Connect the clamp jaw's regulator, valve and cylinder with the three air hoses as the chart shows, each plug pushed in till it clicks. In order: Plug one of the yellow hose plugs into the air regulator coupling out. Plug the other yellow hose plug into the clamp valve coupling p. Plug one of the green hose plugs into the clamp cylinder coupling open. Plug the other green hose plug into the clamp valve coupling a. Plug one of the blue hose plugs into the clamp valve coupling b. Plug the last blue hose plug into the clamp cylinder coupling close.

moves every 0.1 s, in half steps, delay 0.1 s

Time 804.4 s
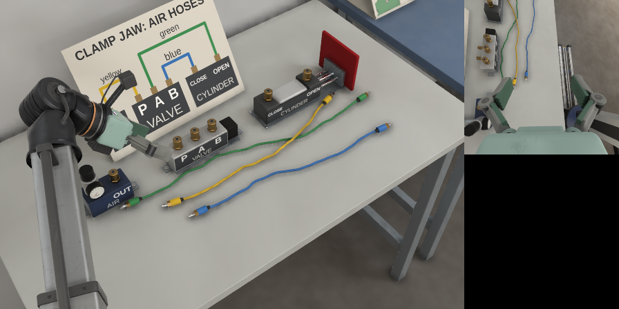C549 R460699433569569523554472421096e427665396

hold
B500498501
B500493504
B500485508
B500477512
B499470516
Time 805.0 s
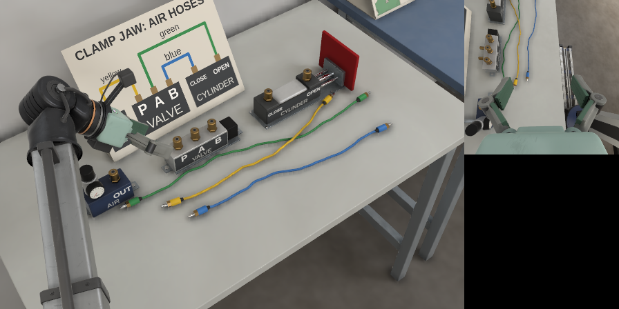C549 R460699435569569524555472422096e428665397

B498463520
B498457523
B497451526
B496446529
B494441531
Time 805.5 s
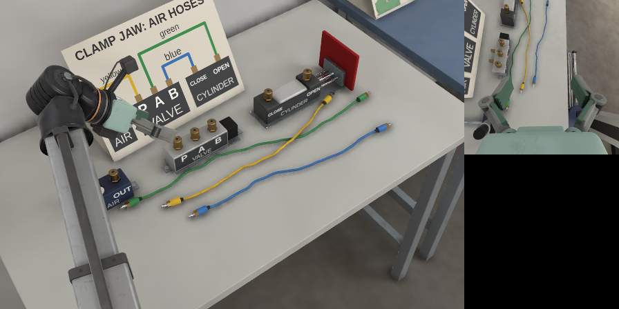C549 R460699445566569530562472427096e431665404

B492437533
B490435535
B488433536
B486431537
B484431537
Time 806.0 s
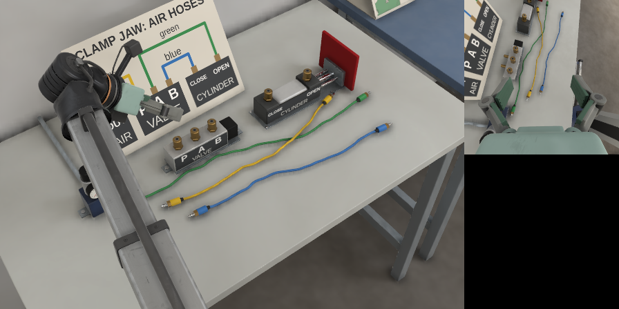C549 R461699458562569538571472435096e437665414

B482432537
B480434536
B479437535
B479440534
B479444532
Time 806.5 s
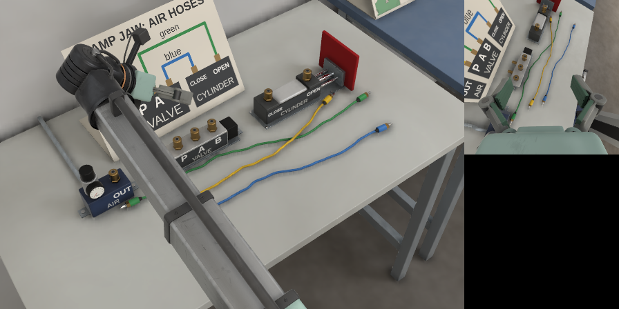C549 R464699467556569546579472446096e446665421

B478449529
B479454527
B481459524
B483466521
B486472517
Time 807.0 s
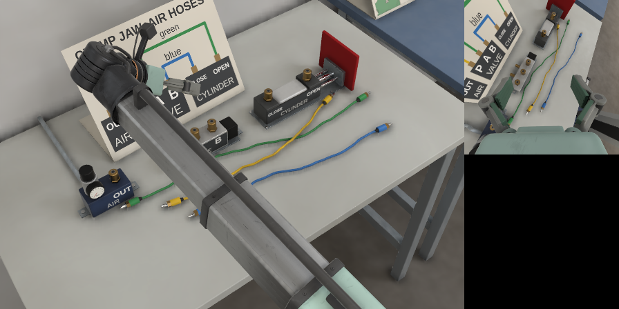C549 R467699472551569552584472454096e454665424

B489478513
B491485509
B495492505
hold
hold
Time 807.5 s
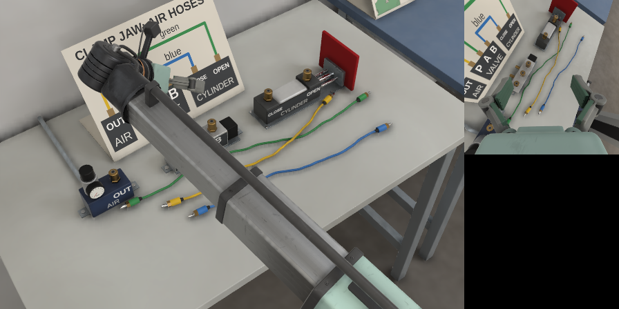C549 R468699473549569554586472457096e458665425

hold
hold
hold
hold
R499518490497504511494
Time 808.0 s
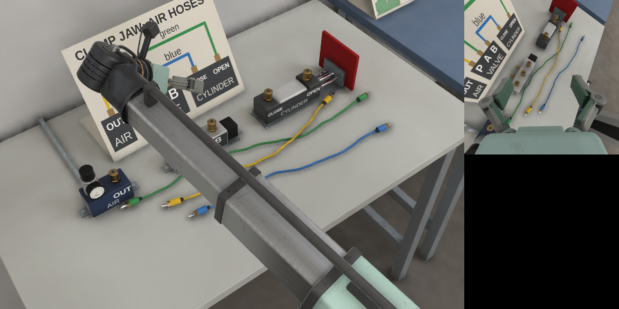C549 R468699473549569554586472457096e458665425

R496538482494510525484
R495564469487516541500
R493580462484522552489
R492590455480526556500
R490592453478528561491
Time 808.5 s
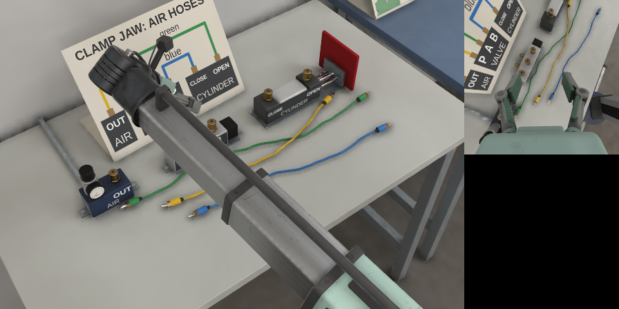C549 R467710468537581545586489451070e462667425

R490588453483528562500
R490584456488526565492
R492582458490526566500
R490582459488524565491
R492584458477526559500
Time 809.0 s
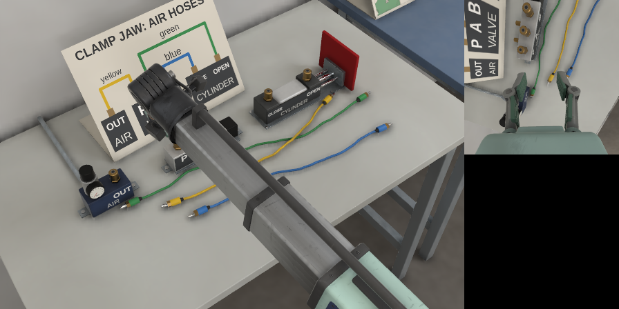C549 R465727459504595532574519435050e477676423

R490586456464526549491
R490586456452526539500
R490584462445526529500
R488586473442526526497
R485584487445526524500
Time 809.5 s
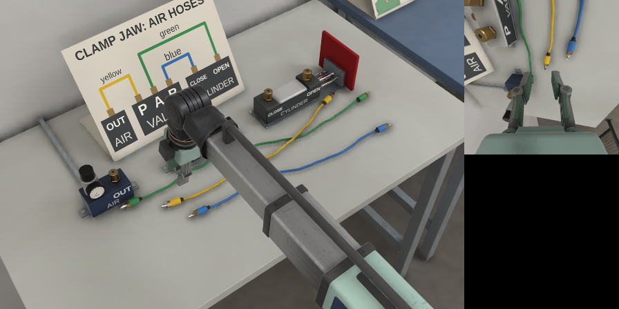C549 R463745451479597507554518418032e490689425

R483576500455522522500
R486562508464518518500
R489540508479512513500
hold
hold
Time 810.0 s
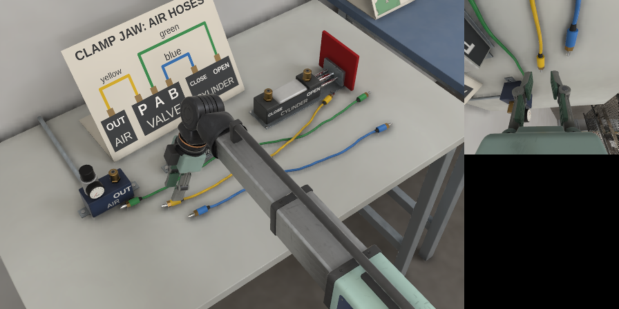C549 R460758451466593485541501409032e493704438

hold
hold
R500520500
R499538499
R499548499
R499542499
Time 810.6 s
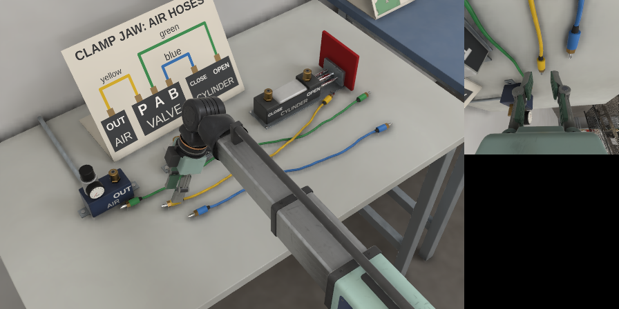C549 R460761451465592485540500408032e494707439

R500532500
R500524500
R500516500
hold
hold
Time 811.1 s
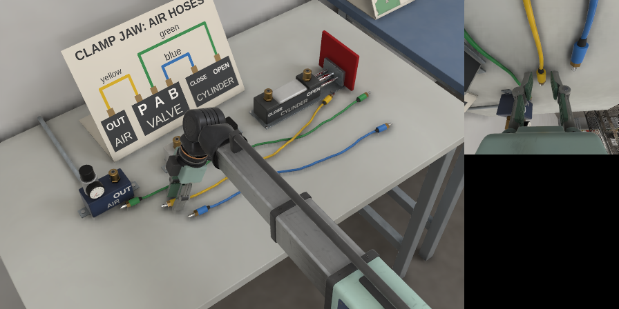C549 R460767451465592485540500408032e494713439

R500500500500500500468
hold
hold
hold
hold
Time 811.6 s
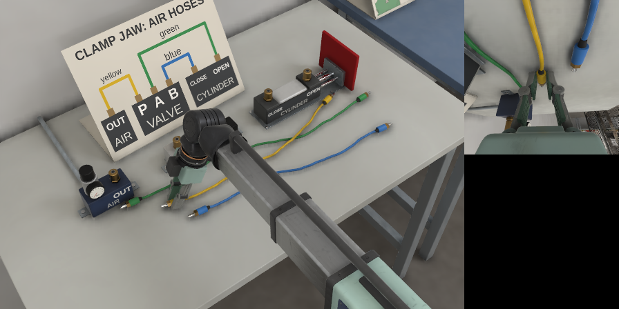C549 R460768451465592485540500408015e494713439

hold
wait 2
R501478501501498501500
R500454503506494503500
R500422508514488506500
R497406514524480507500
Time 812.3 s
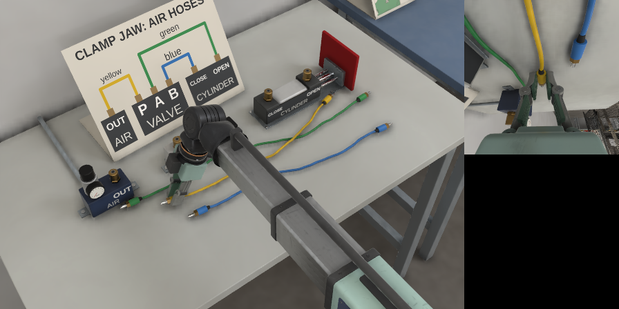C549 R460763451464592486542502409015e494711439

R494404523535474510500
R493414530542468512500
R493426532545466512500
R493434535547464510500
R491440531549464507500
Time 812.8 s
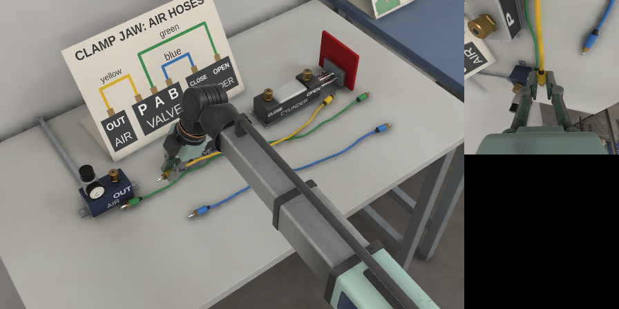C549 R459746456459591501558527423015e496696435

R490446527551464506500
R489452520552464505500
R489460514552466502500
R486466508552466499500
R484472504552468496500
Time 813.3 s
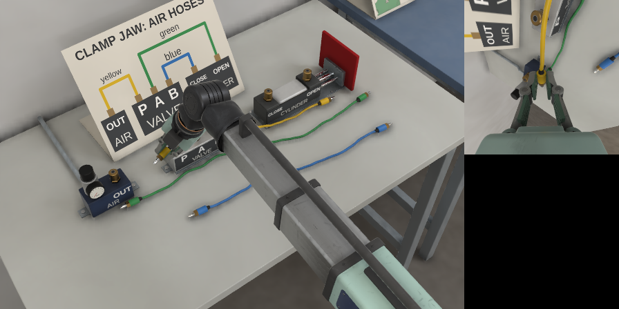C549 R457736461453586522572551453015e497689429

R483474503552468496500
R484476501552470493500
R482478498554470492500
R480482497554472489500
R475486491554472486500
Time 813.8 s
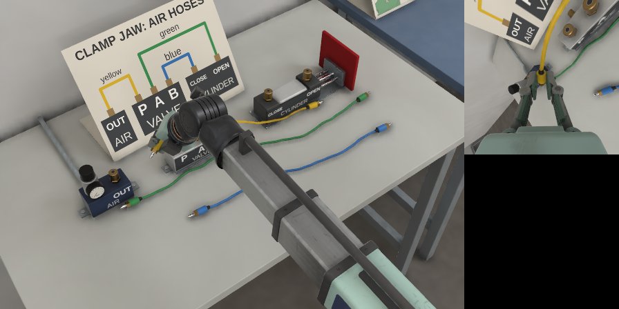C549 R454731461450576541581558491015e497689419

R470490487555474485500
R466496480554476483500
R462500476555476482500
R456502473554478481500
R455504471554480478500
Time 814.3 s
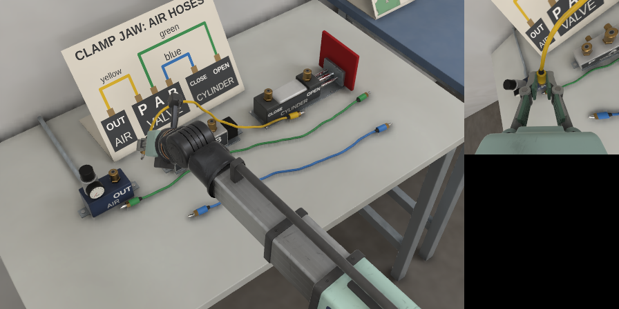C549 R447730458449563559585545526015e493694407

R451508473553482476500
R446512477554484475500
R435520488551486475500
R428528501548488475500
R429530508538490479500
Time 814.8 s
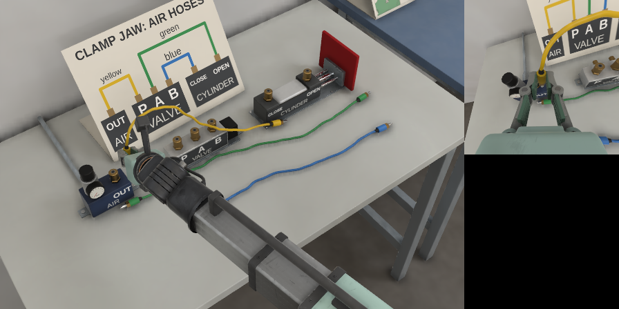C549 R436732454451547573586516548015e484703396

R439528512530492485500
R462516510518496490500
R480510505
hold
hold
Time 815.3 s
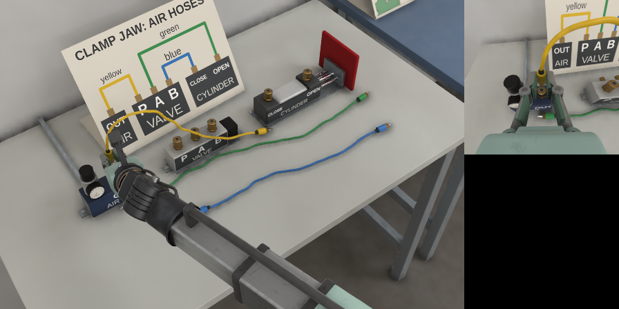C549 R427736456452539578585500552015e473712395

hold
hold
hold
hold
hold
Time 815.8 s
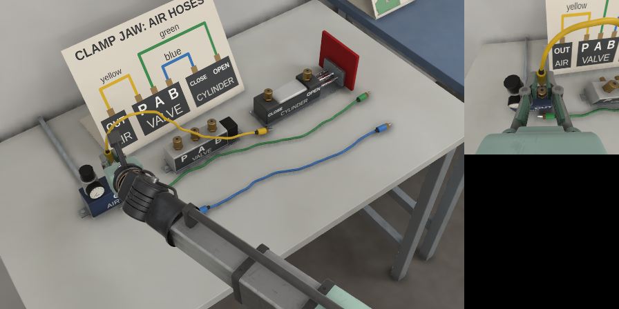C549 R427737456452539579585500552015e473712395

R500508500
R497518500501500501500
R497524500
R500528500
R500526500
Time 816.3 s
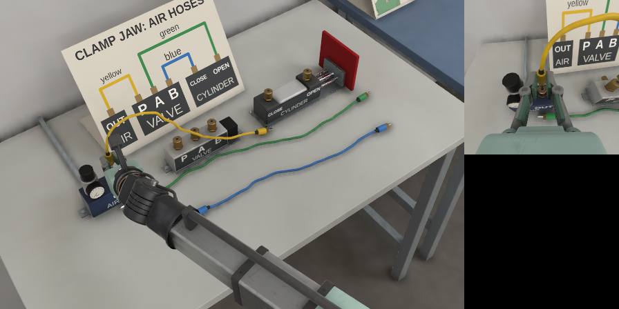C549 R427739456452538579585500552015e473714395

R500524500
R500524500
R500524500
R500524500
R500528500
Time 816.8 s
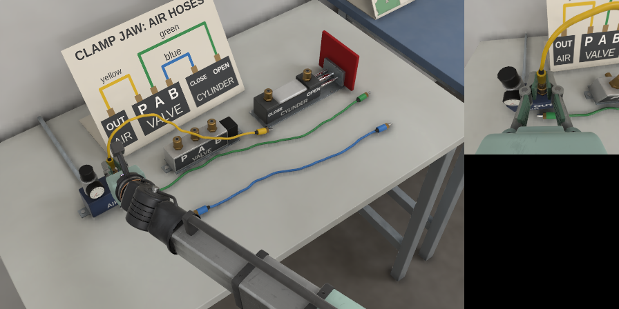C549 R427743456451537579585500552015e473719395

R500528500
R500528500
hold
hold
R499508501
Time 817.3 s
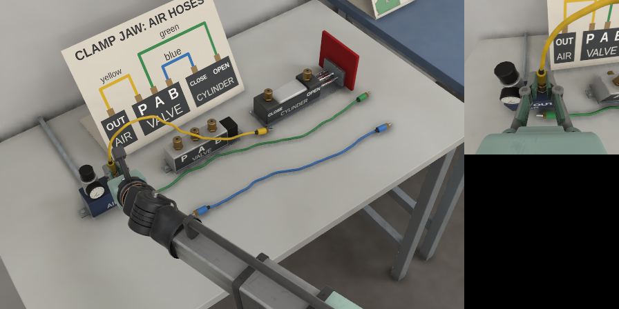C549 R427746456451536579585500553015e473722395

R499502501
R499498501
R500496500
hold
R500496500
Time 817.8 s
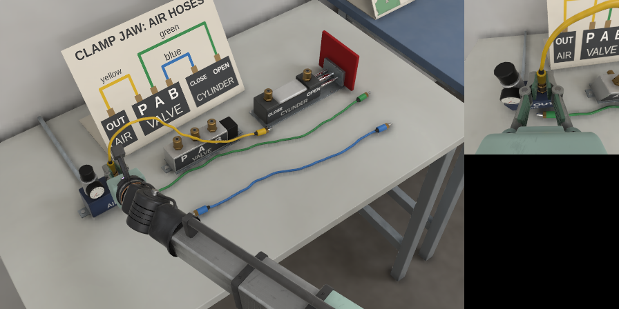C549 R427746456452538579585500552015e473721395

hold
hold
R500500500
hold
hold
hold
R500500500500500500500
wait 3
R500500500500500500511
hold
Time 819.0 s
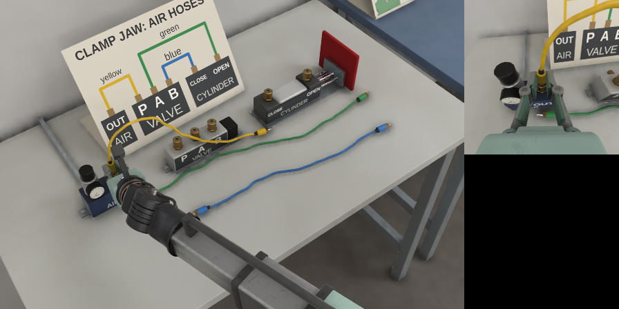C549 R427746456452538579585500552015e473720395

hold
hold
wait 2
R510492485497500497500
R522482465493500496506
R537470441486500491500
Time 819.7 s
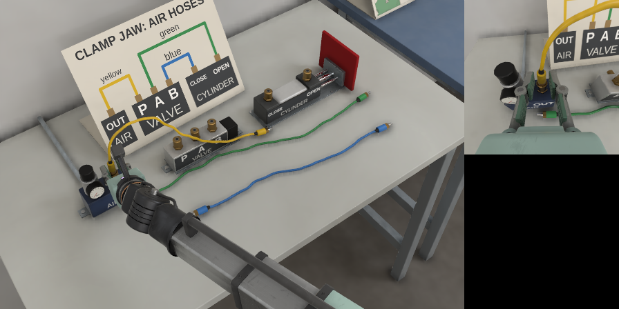C549 R427746456452539579585500552026e473720395

R549466430477502491500
R561470448467516507500
R574478475456532526500
R581486499452548542500
R583490511450556549500
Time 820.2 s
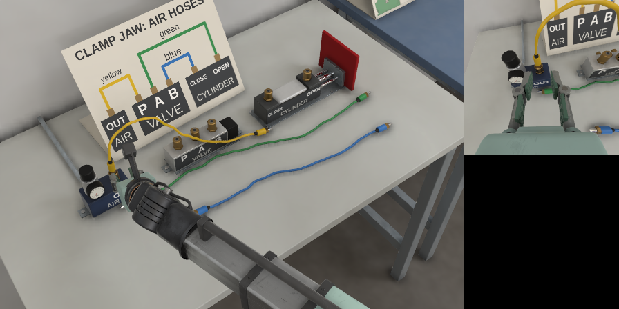C549 R437740445456551574589510545032e481709387

R585490512451560551500
R585488515453562549500
R586490516453564549500
R585490518456566549500
R582492520457568548500
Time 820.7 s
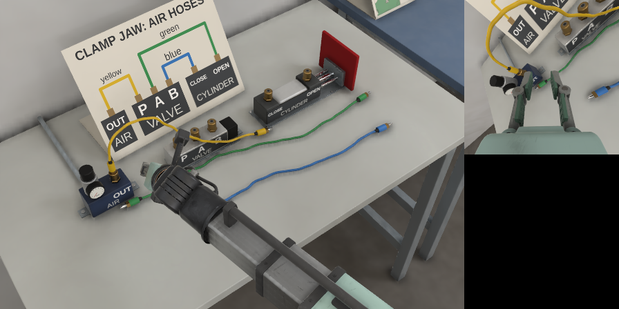C549 R454738448466563570587549498032e491702390

R580494522461570546500
R576496526463572545500
R573496529464574544500
R569498533467576544500
R566500536469578542500
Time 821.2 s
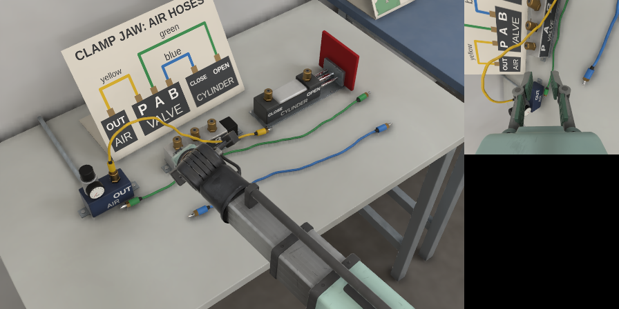C549 R470736452477572565553566446032e499696396

R565502540470578541500
R562504543473580541500
R559506549474582539500
R556508551476582538500
R552510556478584535500
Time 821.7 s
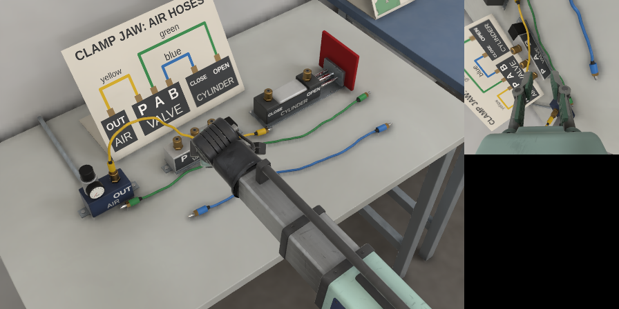C549 R483737460489580559495559419032e504692407

R549512558481584535500
R548512560484586532500
R548514560486588531500
R549514561487588530500
R546514561490588530500
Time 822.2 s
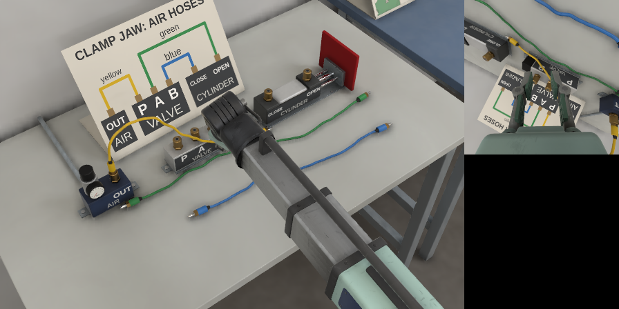C549 R493739472501586550437540433032e506691422

R548512563493590527500
R546512561494590525500
R546512561497590523500
R548512560498592521500
R548512560500592520500
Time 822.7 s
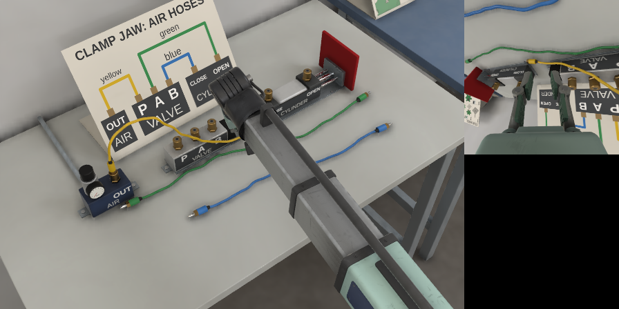C549 R503742484513590541404521482032e507692439

R546512561503592517500
R546514561506592517500
R540518561508592514500
R529532558510592513500
R511546554510590510500
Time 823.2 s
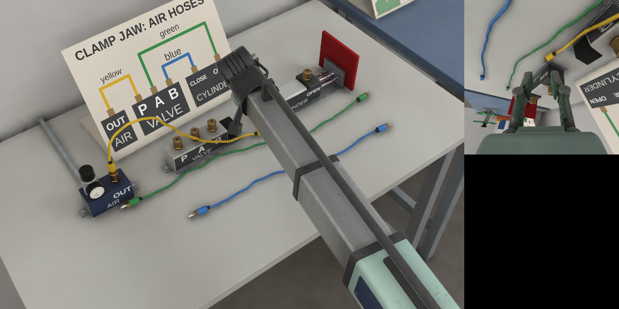C549 R512744497524592531411509544032e509693457

R497554545510580507500
R487552535510564504500
R490534521507542501500
R493520510
hold
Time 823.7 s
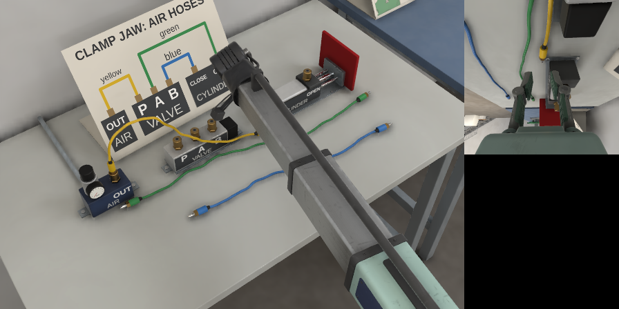C549 R512754505533592522444501583032e504701470

R499502501
hold
hold
R499514499498502513491
R497530497496506524500
R499544496493508532500
